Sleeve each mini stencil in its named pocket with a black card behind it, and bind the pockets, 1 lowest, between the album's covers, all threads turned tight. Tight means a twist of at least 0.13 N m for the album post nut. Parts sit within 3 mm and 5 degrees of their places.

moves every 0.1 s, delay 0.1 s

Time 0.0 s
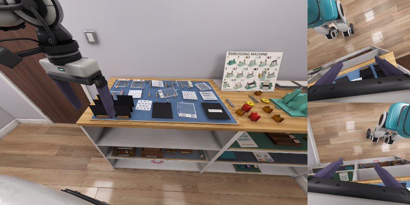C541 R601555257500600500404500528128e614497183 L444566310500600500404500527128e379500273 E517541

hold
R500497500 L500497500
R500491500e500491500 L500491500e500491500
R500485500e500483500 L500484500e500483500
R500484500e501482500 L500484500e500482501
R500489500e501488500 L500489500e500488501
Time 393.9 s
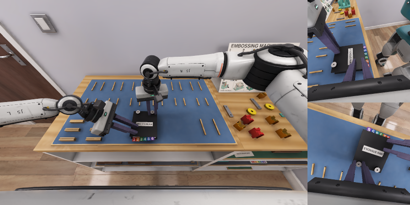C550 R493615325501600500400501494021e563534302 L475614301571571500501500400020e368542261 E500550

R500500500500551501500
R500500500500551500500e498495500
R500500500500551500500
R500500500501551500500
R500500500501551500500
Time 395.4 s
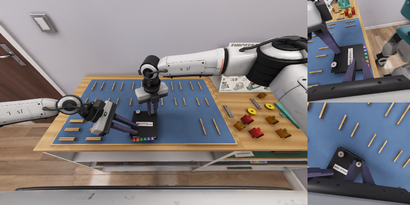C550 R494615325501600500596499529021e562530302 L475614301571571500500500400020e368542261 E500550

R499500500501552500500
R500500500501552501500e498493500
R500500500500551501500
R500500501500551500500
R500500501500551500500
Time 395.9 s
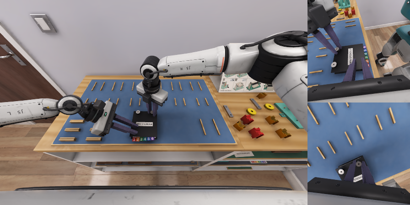C550 R493615325500600501577500436022e562528302 L475614301571571501500500400020e369542261 E500550

R500500500500548500500
R500500500500530500500
R500500500500511500500
hold
hold
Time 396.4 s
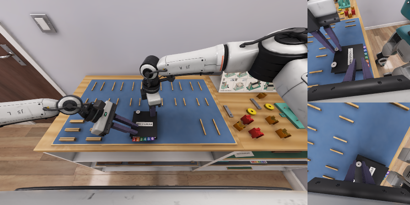C550 R493615325501600500522500403021e561527302 L475614301571571500500500400020e368542261 E500550

R500500500500511500500
R500500500500521500500
R500500500500516500500
R500500500500506500500
hold
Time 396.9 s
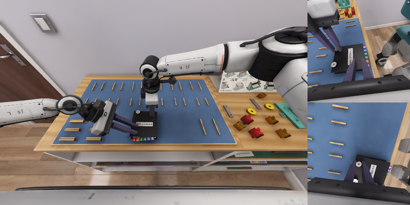C550 R493615325501600500503500400021e561526302 L475614301571571500500500400020e368542261 E500550

hold
R500500500500500500510
R500500500500500500509
hold
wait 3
R500500500500488500500
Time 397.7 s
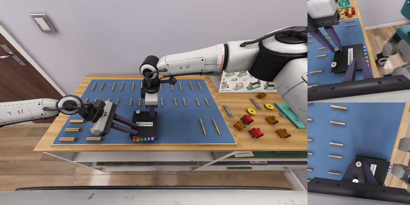C550 R493615325501600500502500400030e561526302 L475614301571571500500500400020e368542261 E500550

R500500500500466500500
R500501500500451500500
R500501501500447500500
R500500500500446499500
R500500500500446499500
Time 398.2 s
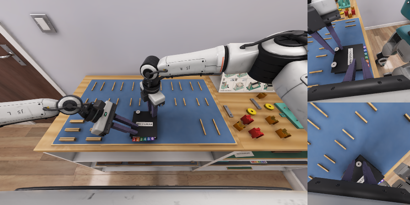C550 R493615325500600501561500421030e562528302 L475614301571571500500500400020e368542261 E500550

R500500500499457500480
R501500501499479500500
R500500500500504500500
R499501500501528500500
R499501500500542500500e499494499
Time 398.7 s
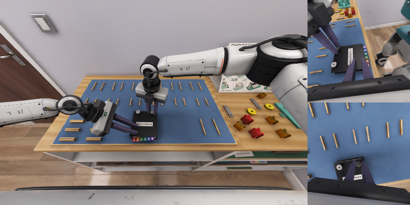C550 R493615325501600500594500465021e562529302 L475614301571571500500500400020e368542261 E500550

R500500500500546501500
R500500501500546500500
R500500500500546500500
R500500500500536500500
R500500500500517500500
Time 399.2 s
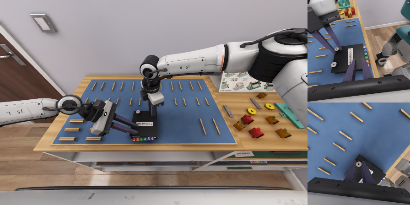C550 R493615325501600500545500411022e561527302 L475614301571571500500500400020e368542261 E500550

hold
hold
R500500500500512500500
R500500500500521500500
R500500500500516500500
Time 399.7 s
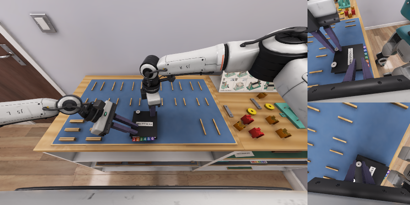C550 R493615325500600500515500401021e561526302 L475614301571571500500500400020e368542261 E500550

hold
hold
R500500500500500500515
hold
hold
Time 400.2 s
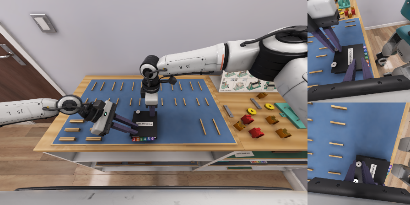C550 R493615325501600500502500400021e561526302 L475614301571571500500500400020e368542261 E500550

hold
hold
R500498500 L500499500
R501494500 L499495500
R504487500500499500500 L493489503500500503500
R508481500500496500534 L485484506500500506540
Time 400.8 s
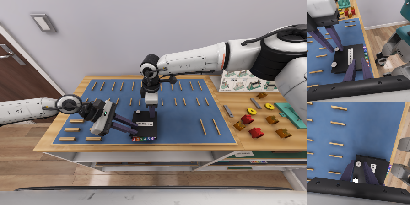C551 R493614325501600500502500400036e561525301 L475613301571571500500500400020e368542261 E500550

R518477500500492500500 L476482510500500509540e496482496
R527476500500488500500 L469481513500500511540
R533476501500485500500 L465481515500500513540
R536476500499483500500 L463481515499500514540
R537477500499483499500 L464482515499500514521
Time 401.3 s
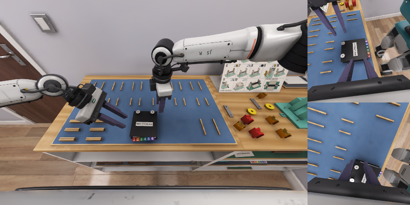C550 R505602325500600501519501402052e573519299 L461603306557582501501500400049e367534258 E500550

R533479500500485499500 L468483514500500512500
R525484500500489500500 L476487511500500509500
R517490500499493500500 L483492507500500507500
R508496500 L492497503
R502499500500499499500 L498500501
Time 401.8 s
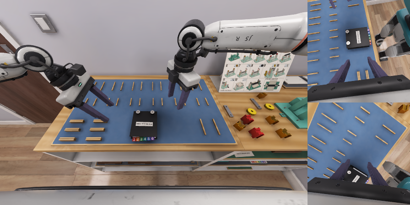C550 R520592326500600500543501410070e588516293 L445595313540592500501500400070e367529258 E500550

hold
L500500500
hold
hold
hold
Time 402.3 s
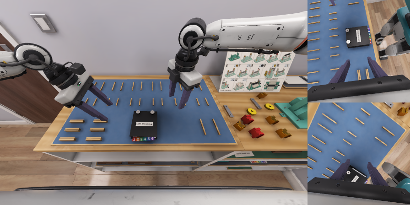C551 R521591325501600501544500410070e588515293 L445595313539592500501500400070e367529258 E500550

hold
hold
hold
hold
hold
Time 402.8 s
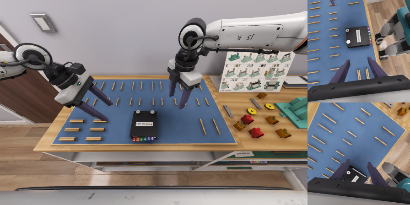C551 R521591325501600500544500410070e588515293 L445595313539592500501500400070e367529258 E500550

done
